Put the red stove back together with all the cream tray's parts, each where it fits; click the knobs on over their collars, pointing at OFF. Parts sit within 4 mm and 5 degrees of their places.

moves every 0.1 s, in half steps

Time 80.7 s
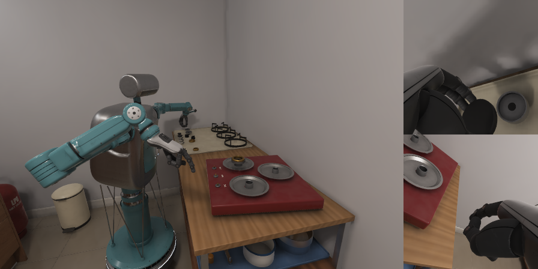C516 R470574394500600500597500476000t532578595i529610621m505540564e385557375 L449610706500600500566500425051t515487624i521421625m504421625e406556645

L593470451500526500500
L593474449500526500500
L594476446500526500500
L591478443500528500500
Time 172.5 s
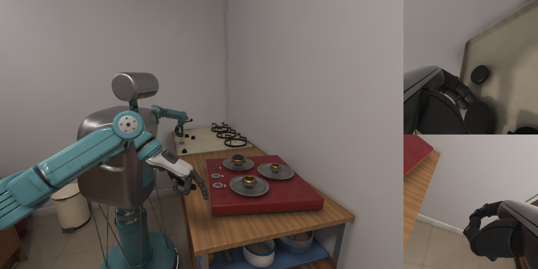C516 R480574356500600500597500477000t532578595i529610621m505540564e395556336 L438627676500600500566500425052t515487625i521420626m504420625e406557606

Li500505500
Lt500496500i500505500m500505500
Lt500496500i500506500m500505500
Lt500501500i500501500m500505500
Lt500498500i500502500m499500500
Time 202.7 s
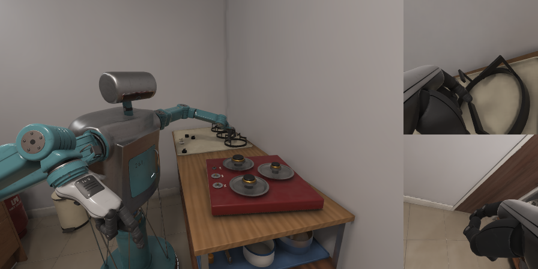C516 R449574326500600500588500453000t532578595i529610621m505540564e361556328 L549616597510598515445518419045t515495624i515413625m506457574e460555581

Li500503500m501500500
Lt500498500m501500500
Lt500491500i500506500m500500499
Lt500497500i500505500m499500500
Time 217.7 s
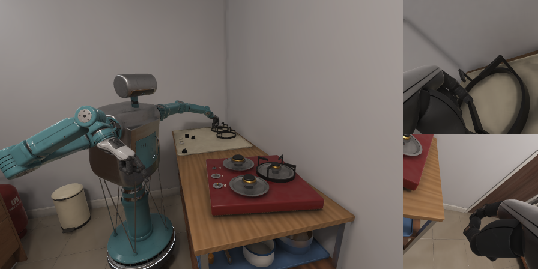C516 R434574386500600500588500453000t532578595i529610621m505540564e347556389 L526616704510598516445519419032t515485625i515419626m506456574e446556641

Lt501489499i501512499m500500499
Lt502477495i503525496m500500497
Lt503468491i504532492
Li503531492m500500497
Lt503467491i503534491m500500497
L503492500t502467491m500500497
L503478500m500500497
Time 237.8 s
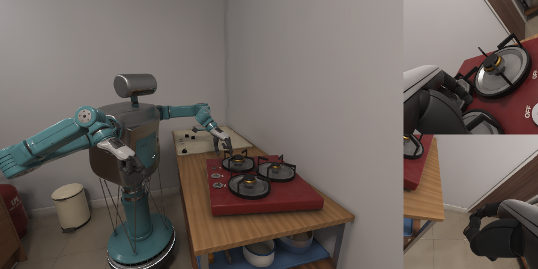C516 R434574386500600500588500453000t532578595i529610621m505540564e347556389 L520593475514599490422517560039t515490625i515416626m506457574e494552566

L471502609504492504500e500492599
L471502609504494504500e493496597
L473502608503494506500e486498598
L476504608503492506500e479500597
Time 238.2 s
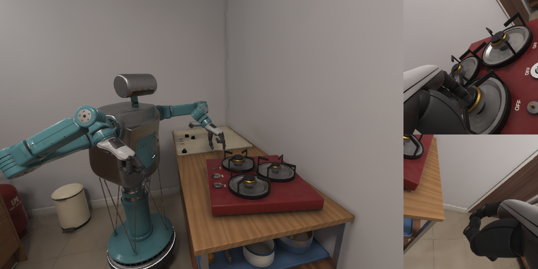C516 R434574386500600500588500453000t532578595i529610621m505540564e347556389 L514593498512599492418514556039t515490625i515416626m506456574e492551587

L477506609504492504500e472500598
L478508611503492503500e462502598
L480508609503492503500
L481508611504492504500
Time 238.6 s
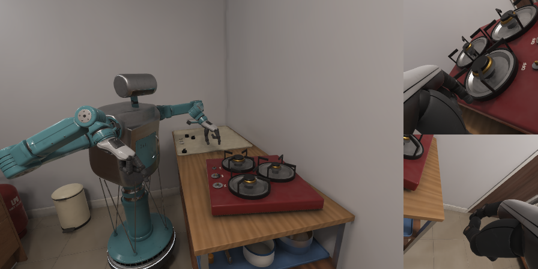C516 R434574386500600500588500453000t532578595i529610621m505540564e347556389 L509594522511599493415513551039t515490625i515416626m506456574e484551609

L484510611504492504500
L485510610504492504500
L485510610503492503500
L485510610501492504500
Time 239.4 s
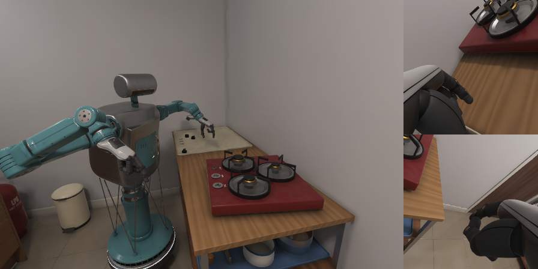C516 R434574386500600500588500453000t532578595i529610621m505540564e347556389 L503599569507600497409508541039t515490625i515416626m506456574e443553643

L495514609501492504500e396510528
L498514609501492501500
L498514609503492503500
L500516610503492503500
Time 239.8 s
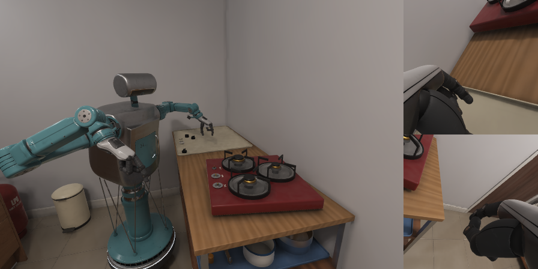C516 R434574386500600500588500453000t532578595i529610621m505540564e347555389 L502602593505600498407505536039t515490625i515416626m506456574e422555647

L502516611501492501500
L502518611503492503500e450502499
L504520609501492504500e468506497
L505522608501494504500e479504497
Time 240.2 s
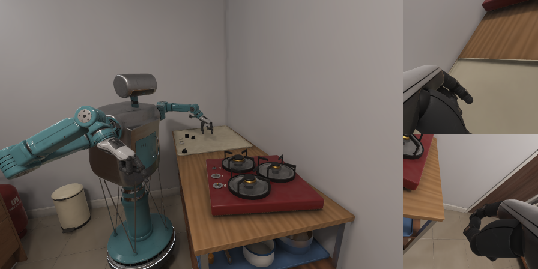C516 R434574386500600500588500453000t532578595i529610621m505540564e347556389 L503606617502600498405503531039t515490625i515416626m506456574e411555647

L507522607501494501500e487504498
L508522608501492501500e494506500
L510526607503492503500e506510500
L510528598503494503500
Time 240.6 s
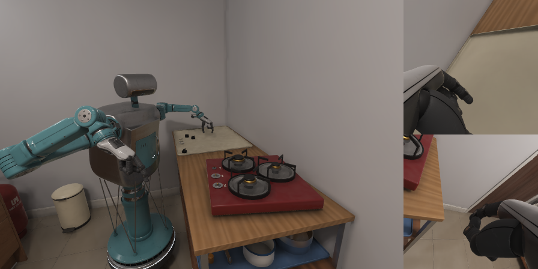C516 R434574386500600500588500453000t532578595i529610621m505540564e347556389 L504611640501600499403501526039t515490625i515416626m506456574e409556646

L510524580501494501500
L507518558
L503510530503498500500
hold
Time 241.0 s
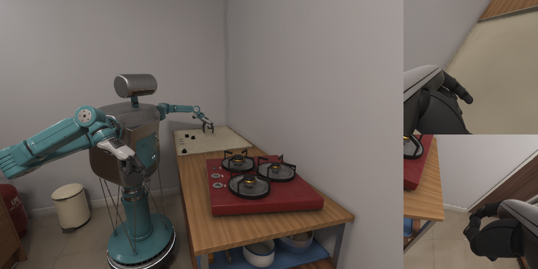C516 R434574386500600500588500453000t532578595i529610621m505540564e347556389 L505614650500600500403500524039t515490625i515416626m506456574e412557647

L500500500
L500500500
B500499501
B499493505
B497481512
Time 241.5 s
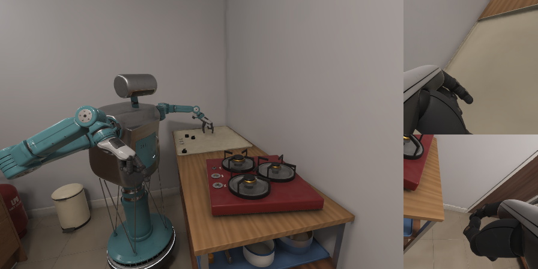C516 R435574386500600500588500453000t532578595i529610621m505540564e347556388 L504615650500600500403500523039t515490625i515416626m506456574e411557646

B496468520
B494457527
B493449533
B493443537
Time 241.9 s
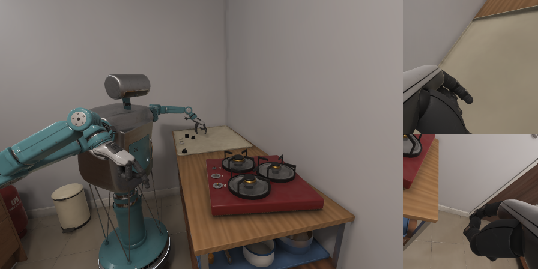C516 R438574374500600500592500460000t532578595i529610621m505540564e351556370 L485615644500600500401500515039t515490625i515416626m506456574e393557632

B493440539
B492441539
B493445537
B494451533
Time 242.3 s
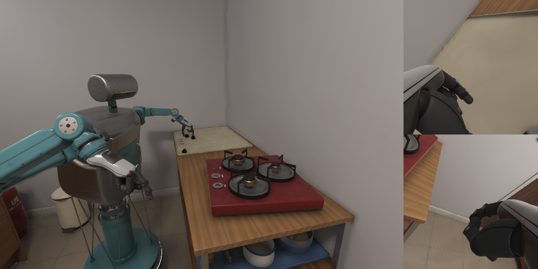C516 R444574359500600500596500472000t532578595i529610621m505540564e358556344 L459614632500600500400500503039t515490625i515416626m506456574e369557609

B495460526
B496471519
B497484511
hold
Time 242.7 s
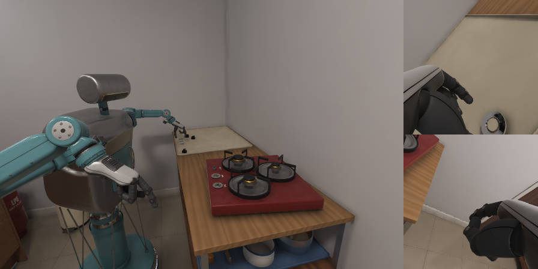C516 R448574351500600500598500478000t532578595i529610621m505540564e363556330 L446614624500600500400500497039t515490625i515416626m506456574e357557596

hold
hold
hold
hold
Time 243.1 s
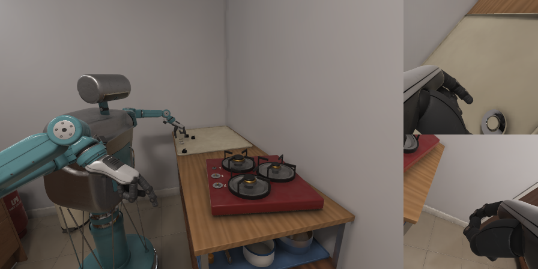C516 R448574351500600500597500478000t532578595i529610621m505540564e363556331 L446614625500600500400500497039t515490625i515416626m506456574e357557597

hold
hold
Lt500501500i500498500m500500503
Lt500507500i502492500m499497518
Lt500515500i504488500m498478541
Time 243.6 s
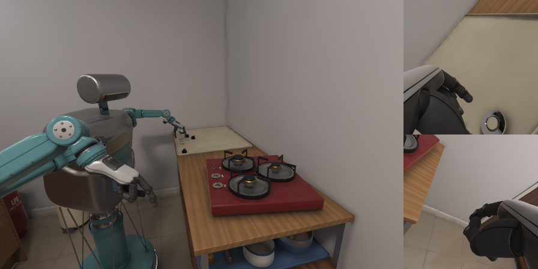C516 R448574351500600500598500478000t532578595i529610621m505540564e363556331 L446614625500600500400500497046t515494625i516411626m506456586e357557597

Lt500519498i505482498m498456544
Lt500515498m499447531
Li502492499m500458511
Lm500478501
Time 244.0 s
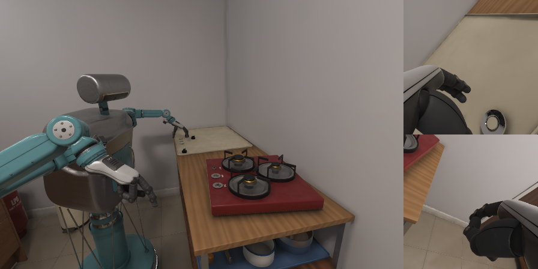C516 R448574351500600500598500478000t532578595i529610621m505540564e363556331 L446614625500600500400500497096t515512623i521394624m504399626e357557597

Li501499500m500490499
Lt500498500i500505501m500500499
Lt500493501i500511501m500508500
Lt500488501i500515501m500512500
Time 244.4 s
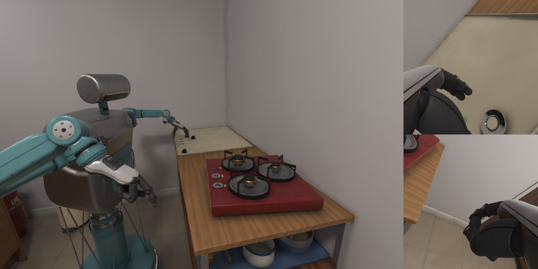C516 R448574351500600500598500478000t532578595i529610621m505540564e363556331 L446614625500600500400500497091t515508624i521403625m504400625e357557597

Lt500485501i500512500m500512500
Lt500486500i500512500m500512500
Lt500487500i500505500m500512500
Lt500493500i500505500m500505500
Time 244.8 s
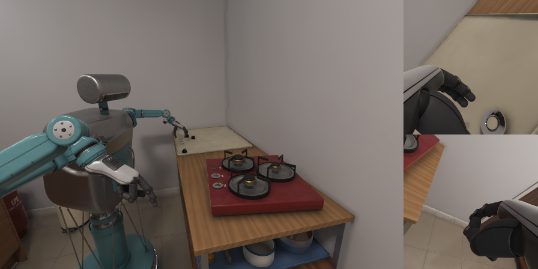C516 R448574351500600500598500478000t532578595i529610621m505540564e363556331 L446614625500600500400500497060t515490624i521415625m504416625e357557597

Lt500495500i500504500m500505500
Lt500495500m500501500
Lt499500500i500501500
L500502500t500496500i500503500m500502500
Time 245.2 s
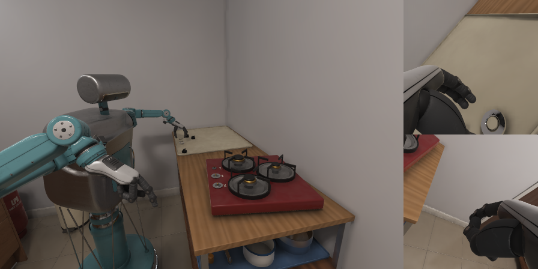C516 R448574351500600500598500478000t532578595i529610621m505540564e363556331 L446614625500600500400500497054t515487624i521419625m504417625e357557597

L503516500t500501500i501500500
L507534499
L507544499i500499500
L506542500
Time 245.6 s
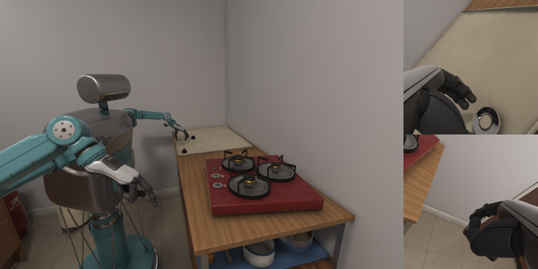C516 R448574351500600500598500478000t532578595i529610621m505540564e363556331 L447622624500600500400500497053t515487624i521419625m504419625e359558597

L501536501500502500500
L500530500
L500518500
hold
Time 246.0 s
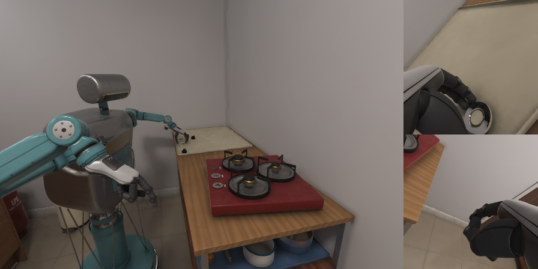C516 R448574351500600500598500478000t532578595i529610621m505540564e363556331 L447627625500600500400500498053t515487624i521419625m504419625e361559598

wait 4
L501500501
hold
hold
hold
Lt500495500i500504500m500505500
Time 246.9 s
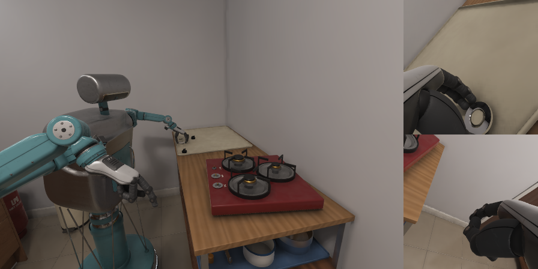C516 R448574351500600500598500478000t532578595i529610621m505540564e363556331 L447627625500600500400500498053t515487624i521419625m504419625e361559598

Li500505500
Lt500495500i500505500m500505500
Lt500496500i500505500m500505500
Lt500496500i500505500m500505500
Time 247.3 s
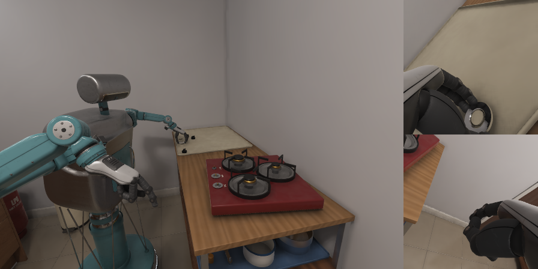C516 R448574351500600500598500478000t532578595i529610621m505540564e363556331 L448627625500600500400500498042t515482624i521425626m504426625e361559598

Lt500501500i500501500m500505500
Lt500498500i500502500m500501500
Lt501493499i500505499m500501499
Lt501487498i500508499m500503499
Lt501486497i500509498m500504498
L500490497t501486498i500510498m500505499
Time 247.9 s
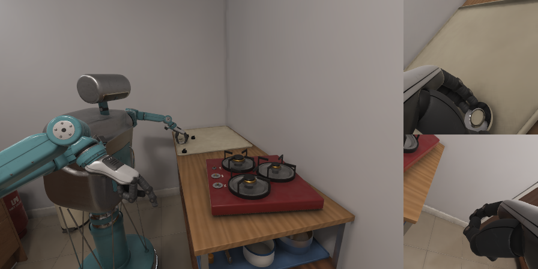C516 R448574351500600500598500478000t532578595i529610621m505540564e363556331 L447627625500600500400500498039t515481624i521426626m504427625e361559598

L503464492
L510444475500504500500i499510498m500505499
L521442446500510500500
L531448421500514500500e504492502
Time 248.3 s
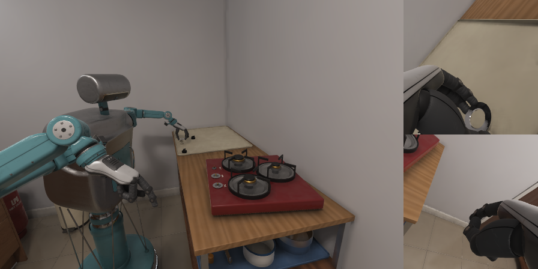C516 R448574351500600500597500478000t532578595i529610621m505540564e363556331 L451616617500600500400500503039t515481624i521426625m504428625e360556597

L538458407500516500500e511496503
L539468403500516500500e518498505
L540474400499516501500
L541478399497518500500
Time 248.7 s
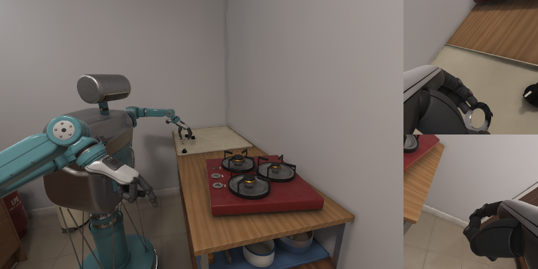C516 R448574351500600500598500478000t532578595i529610621m505540564e363556331 L459609596500600500401500515039t515481624i521426625m504428625e364555599

L540482400499518499500
L540484400500516500500
L541486399500516500500
L541486399499518499500
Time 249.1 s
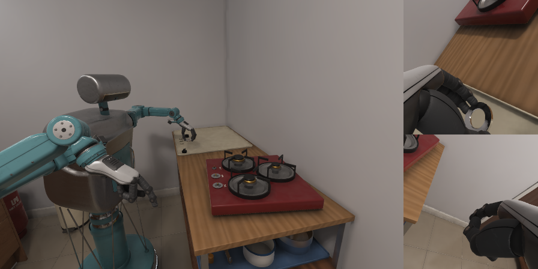C516 R448574351500600500597500478000t532578595i529610621m505540564e363556331 L468605574500600501404500527039t515481624i521426625m504428625e375554601

L541488399497518500500
L541490399499518501500
L541492399500518500500
L541492399499516499500
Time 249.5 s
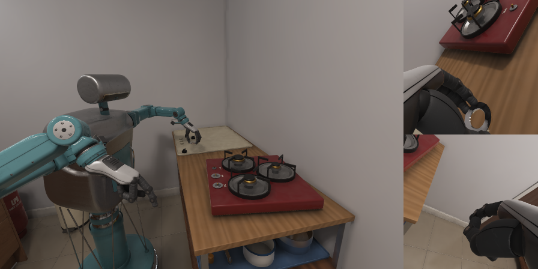C516 R448574351500600500597500478000t532578595i529610621m505540564e363556331 L477603552500600500408500540039t515481624i521426625m504428625e392554601

L541492399499516499500
L541494399500518500500e596494473
L540496400500518500500
L540496400500518497500
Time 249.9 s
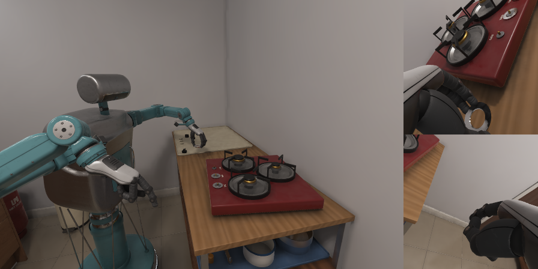C516 R448574351500600500597500478000t532578595i529610621m505540564e363556331 L487602531500600500414500551039t515481624i521426625m504428625e412554595

L541500399499516499500
L541500399500516500500
L541500399500518500500
L541500399499518499500e577496433
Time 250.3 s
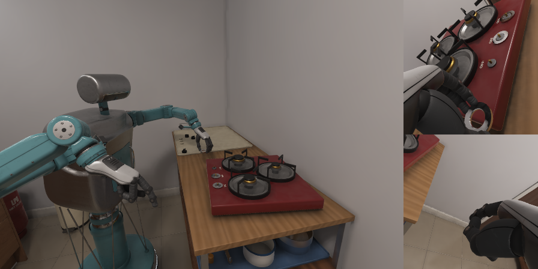C516 R448574351500600500597500478000t532578595i529610621m505540564e363556331 L496602509499600500421499562039t515481624i521426625m504428625e431554584

L541502399499518499500e572494427
L541504399499516499500
L540508400499516499500
L535508410499516499500
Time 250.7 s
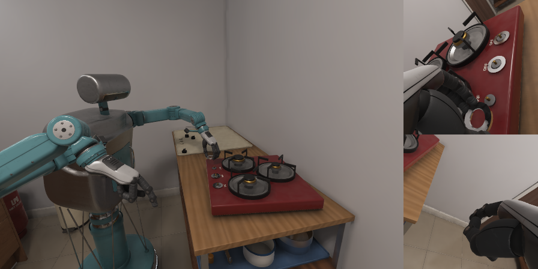C516 R448574351500600500597500478000t532578595i529610621m505540564e363556331 L505603487500600500430500571039t515481624i521426625m504428625e446554567

L528506429499512499500
L518506454500508497500
L508504479
hold
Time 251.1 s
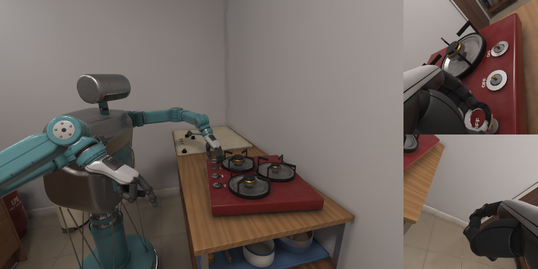C516 R448574351500600500598500478000t532578595i529610621m505540564e363556331 L508604479500600500433500575039t515481624i521426625m504428625e452556557

hold
hold
hold
L500520500
L501540499
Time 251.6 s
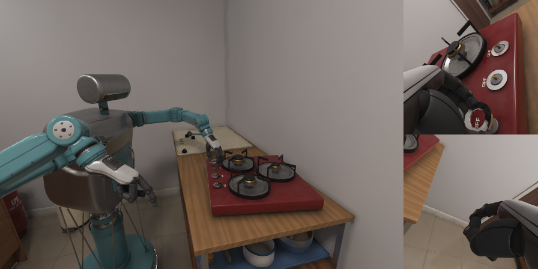C516 R448574351500600500598500478000t532578595i529610621m505540564e363556331 L508606479501600500433501575039t515481624i521426625m504428625e452556557

L501542499e502514496
L500530500
L500514500500500500500
hold
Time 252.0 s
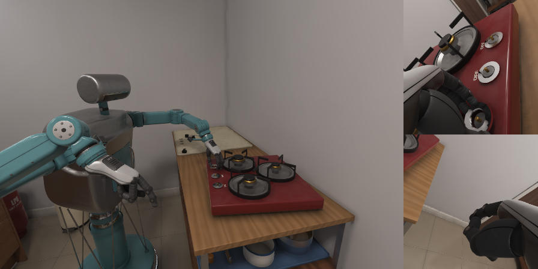C516 R448574351500600500597500478000t532578595i529610621m505540564e363556331 L508613479501600500433500574039t515481624i521426625m504428625e452559557

L500502500
hold
Lt500489498i500507499m500503499
L500502500t500496500i500502500m500501500
L500504500t500501500i500499500m500499500
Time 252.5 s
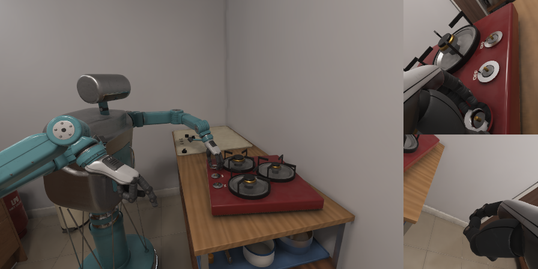C516 R448574351500600500598500478000t532578595i529610621m505540564e363556331 L508613479500600500433500575040t515481625i521426625m504428625e452559557

L500504500t500501500i500499500m500499500
Lt500502500i500498500m500498500
Lt500502500i500498500m500497500
L499498501t500506500i500494500m500493500
